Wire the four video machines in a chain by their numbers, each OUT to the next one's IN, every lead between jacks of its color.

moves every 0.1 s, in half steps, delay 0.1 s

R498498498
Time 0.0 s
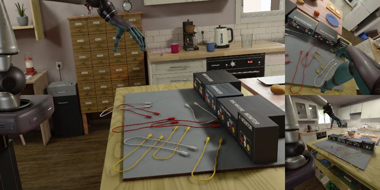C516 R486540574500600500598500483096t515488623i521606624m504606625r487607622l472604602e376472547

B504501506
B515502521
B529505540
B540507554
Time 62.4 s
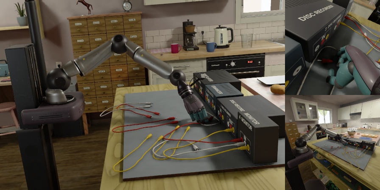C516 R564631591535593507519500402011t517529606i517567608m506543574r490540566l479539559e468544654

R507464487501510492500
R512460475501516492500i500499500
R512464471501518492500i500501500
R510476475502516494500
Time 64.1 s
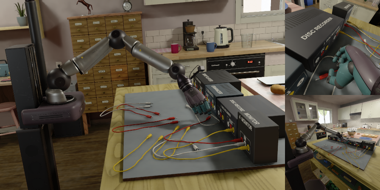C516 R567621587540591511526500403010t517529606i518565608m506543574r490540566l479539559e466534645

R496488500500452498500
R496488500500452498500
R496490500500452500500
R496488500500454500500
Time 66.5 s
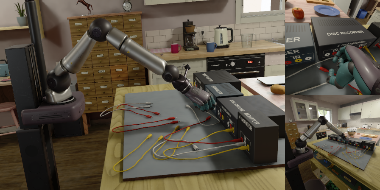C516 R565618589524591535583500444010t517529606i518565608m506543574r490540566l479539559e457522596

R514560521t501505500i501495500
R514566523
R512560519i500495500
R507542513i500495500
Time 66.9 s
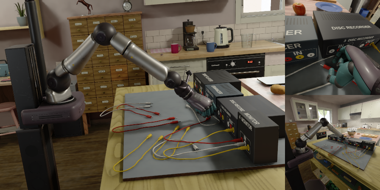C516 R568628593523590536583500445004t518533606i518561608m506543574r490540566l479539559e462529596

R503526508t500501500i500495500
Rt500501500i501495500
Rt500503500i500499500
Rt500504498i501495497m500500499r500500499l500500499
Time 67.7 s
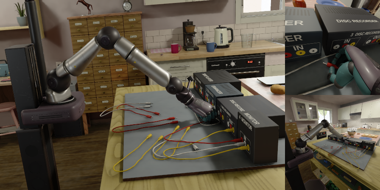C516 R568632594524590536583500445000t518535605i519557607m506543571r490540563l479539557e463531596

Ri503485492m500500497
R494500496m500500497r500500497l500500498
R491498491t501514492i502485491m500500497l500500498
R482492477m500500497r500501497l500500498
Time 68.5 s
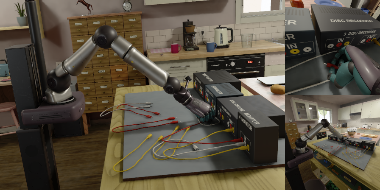C516 R564628588524591535583500444000t518535606i519556608m506544564r490541557l479540552e458526591

R487438443491528491500r499501499l500501499
R495460442489538489500t500506497r499501499
R501474442485542487500t500507496i501492495
R503482440485544487500t500508496r500501500
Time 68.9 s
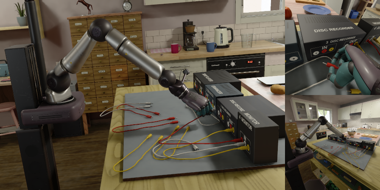C516 R563619578533591527573493432000t518535606i520556608m506545563r490542556l478541551e458521602

R503484438483544487500t501509495i501490494
R503486438481544489500t501511494i502489493
R503488438481544489500t501513493i503488492
R505486439479544492500t501514492i503487491
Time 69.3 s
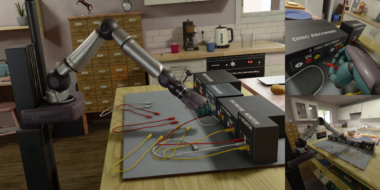C516 R564618566543590509553483417000t518535606i519556608m506545563r490543556l478542551e465527624

R505484441479544492500t501515492i503486491
R507484441479544494500
R508486443477544494500
R510494445478542496500
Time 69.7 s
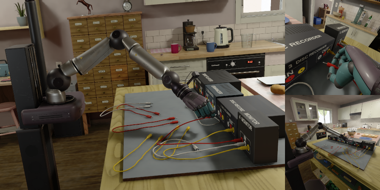C516 R565615555547587488530471409000t518535606i519556608m506545563r490543556l478542551e473547644

R512504447480542498500
R514520455482536497500
R515540465486528499500t501512493i503487492
R514550479490518499500t501508496i502491495r500500499
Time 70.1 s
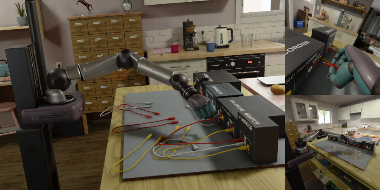C516 R568616546543584468508461408000t518535606i519556608m506545563r490543556l478542551e478572648

R511544489t500506497i501493496
R506530496
Ri501493496
hold
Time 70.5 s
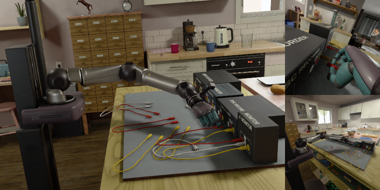C516 R570623544542583463503458409000t518535606i519556608m506545563r490543555l478541550e479581646

hold
hold
R504498500500500502500
R508496499500500506500
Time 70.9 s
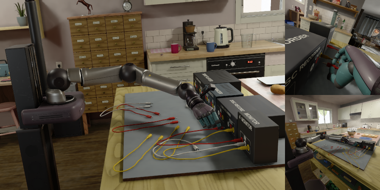C516 R570624544542583463503458409000t518535606i519556608m506545563r490543555l478541550e479581646

R512496499
R512496501500500506500
R512498501
R512498501
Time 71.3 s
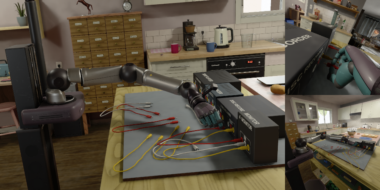C516 R572623544539584463504458409000t518535606i519556608m506545563r490543555l478541550e480581643

R512498499
R512498499
R512498501
R512498501
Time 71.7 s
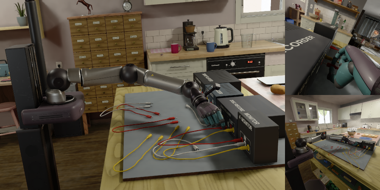C516 R574623544538584463505458409000t518535606i519556608m506545563r490543555l478541550e480581641

hold
hold
Rt501507496
Rt501509495i502491494
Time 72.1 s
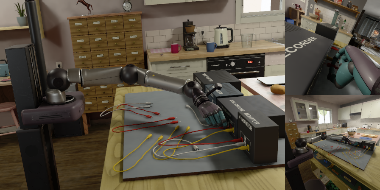C516 R576623545538584463504458409000t518535606i519556608m506545563r490543555l478541550e480582640

Rt501510494i502490493
Rt501512494i502488493
R502500502t502515491i502485490
R504498504t503517489i504483488
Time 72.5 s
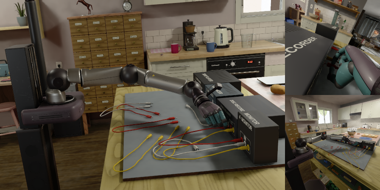C516 R576623545538584463505458409000t518535606i519556608m506545563r490543555l478541550e480582640

R508498503t502515491i503485489
R510498505t502517490i504483488
R515498507t502519488i504481486
R519498509t503520487i505480485
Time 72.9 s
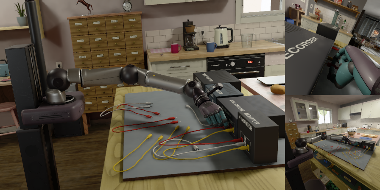C516 R577623545538585463504458409000t518535606i519556608m506545563r490543555l478541550e481582638

R523498508500498500500i505480485
R519498511
R513496513
R511498513
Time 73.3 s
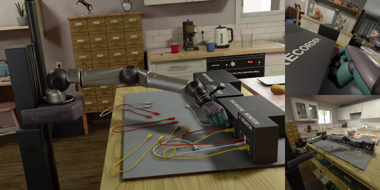C516 R578623545538585463504458409000t517536606i518556608m506545563r490543555l478541550e481583636

R509500509
R502500506
R496498500
hold
hold
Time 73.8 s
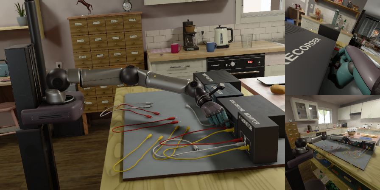C516 R578623545538585463505458409000t517536606i518556608m506545563r490543555l478541550e481582637

hold
hold
R498498500
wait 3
Rt502512493i503487491
R496498500t500502499i500497499
Rt500498500i500502500
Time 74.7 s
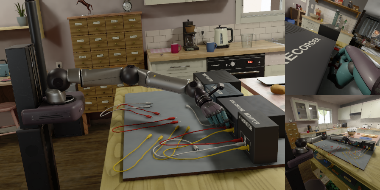C516 R578623545538585463505458409000t518536606i518556608m506545563r490543555l478541550e481582637

Rt500496501i500504500
Rt500494501i499507499m500500502r500499502l500499501
Rt500495500i499506499m500499506l500499503
Rt500499500i500503500r500499505l501498506
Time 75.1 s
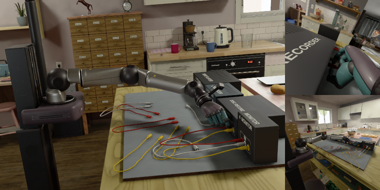C516 R578623545538585463505458409008t518530607i518563608m506544565r490542557l478541552e481582638

Rm500500506
R496494498i500499500m500500506r500499506
R492486499t500501500r500499505l500500502
R482476497t500498500i500502500r500499504l500500502
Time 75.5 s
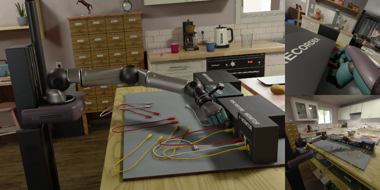C516 R578623545538585463505458409007t518531607i518563608m506544573r490541564l479539557e481582638

R464466499502500500500i500502500m500500501
R448464504504506500500m500500501r500500501l500500502
R439472517506518500500r500500501
R442482531510532499500
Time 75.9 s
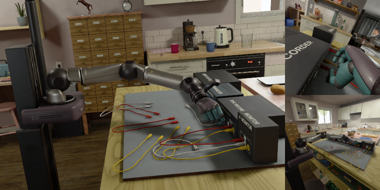C516 R571618545537585463502460409010t518529606i518565608m506543574r490540566l478539559e479576644

R449492540512540497500
R455496546512544497500l501500500
R459500545512546497500
R466502547514546497500
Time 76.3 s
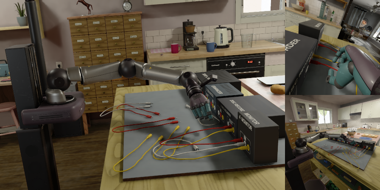C516 R563617552530587461480466408010t518529606i518565608m506543574r490540566l479539559e478576649

R467500545514546495500
R467500545514546495500
R468502547512546495500
R468502547511546493500
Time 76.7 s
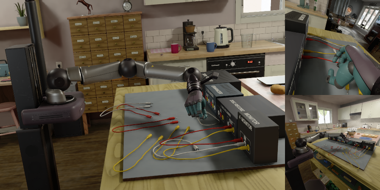C516 R557617560522589461455474415010t518529606i518565608m506543574r490540566l479539559e478575648

R470504547511546493500
R469502545511546491500
R469504545511546491500
R469502545509544491500
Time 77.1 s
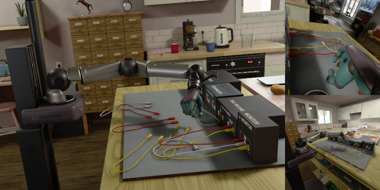C516 R552618568516591461433481428010t518529606i518565608m506543574r490540566l479539559e479574645

R469504545509544489500
R467502545507544489500
R467502545507546489500
R467502545507546489500e505500482
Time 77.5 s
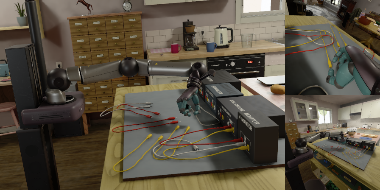C516 R546619575512592462416489447010t518529606i518565608m506543574r490540566l479539559e479573643

R469502545507546487500
R471504542505542488500
R473502538503538488500
R476502532503532492500
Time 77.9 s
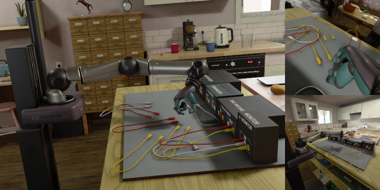C516 R542619583509592462405497470010t518529607i518565608m506543574r490540566l479539559e479572642

R482502524502524494500
R487502515502516496500
hold
hold
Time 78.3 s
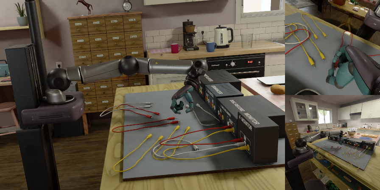C516 R539620586507592462402500481010t518529607i518565608m506543574r490540566l479539559e479571643

hold
hold
B500498501
B500490501
R498498498 B500477500
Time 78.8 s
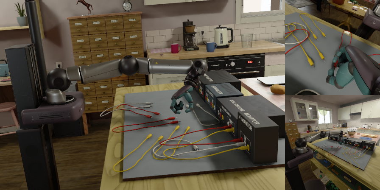C516 R539620586507592462402500481010t518529606i518565608m506543574r490540566l479539559e479571642

B499463500
B499451500
B499442500
B499436500
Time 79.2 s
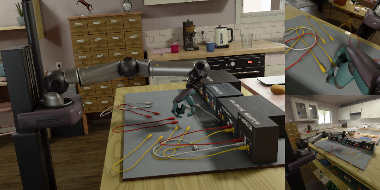C516 R540620566507592462402500481010t518529607i518565608m506543574r490540566l479539559e480571623

B499434500
B499435500
B499439500
B499447500
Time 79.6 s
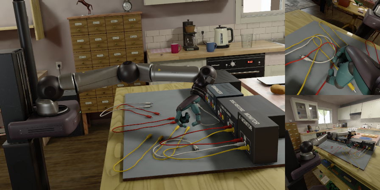C516 R541620539507592462402500481010t518529607i518565608m506543574r490540566l479539559e481571596

B499457500
B499469500
B500482500
hold
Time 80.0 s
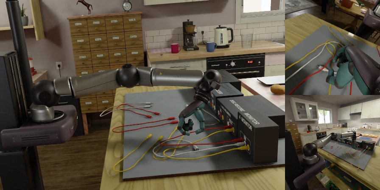C516 R542620525507592462402500481010t518529607i518565608m506543574r490540566l479539559e482571582

hold
hold
hold
hold
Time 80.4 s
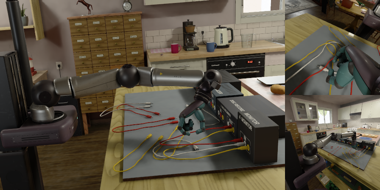C516 R542620526507592462402500481010t518529607i518565608m506543574r490540566l479539559e482571582

hold
hold
hold
R498512498500498500500
R500526496500496500500
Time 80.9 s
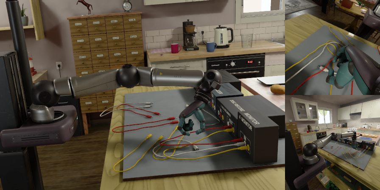C516 R542620526507592462402500481010t518529607i518565608m506543574r490540566l479539559e482571582

R500546494500494500500
R500556494
R498552494500496500500
R498540496
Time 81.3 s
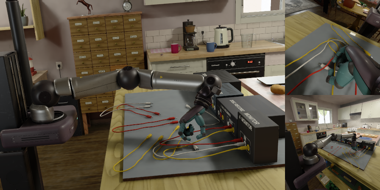C516 R543627525508592462402500478010t518529607i518565608m506543574r490540566l479539559e482575583

R498526494500500498500
R499514492500504498500
R501506484
R500502480500506500500
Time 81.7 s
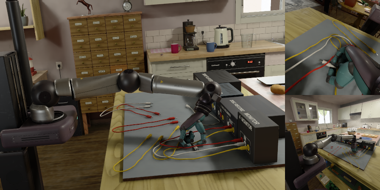C516 R543632524508592462402500479010t518529607i518565608m506543574r490540566l479539559e483577581

R500500480500506500500
R501502482500506500500t500505500i500495500
R501502488
R497504492i500495500
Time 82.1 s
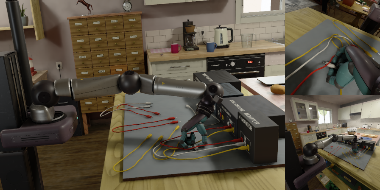C516 R543632521507592461402500482007t518531606i518563608m506543574r490540566l479539559e484577577

Ri501495500
Ri501495500
R498504498t500502500i501495500
Rt500503500i501495500
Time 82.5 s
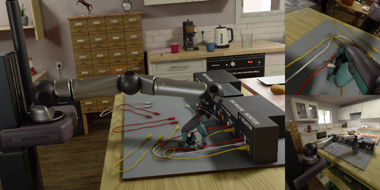C516 R543632521507592461402500482003t518533606i519558608m506543574r490540566l479539559e484577577

Rt500503498i500497498
Rt500509496i501491495m500500497r500500497l500500498
Rt501515492i502486491
Rt502515492i503486491m500500497r500500497l501500497
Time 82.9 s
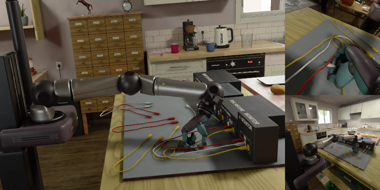C516 R543632521507592461402500482000t518535606i519556607m506544573r490540565l479539558e484577576

Ri503486492m500500497r500500497
Rm500500497r500500497l501501498
Rm500500497r500500497l500500498
R496502502t502515492m500500497r500500497l500500498
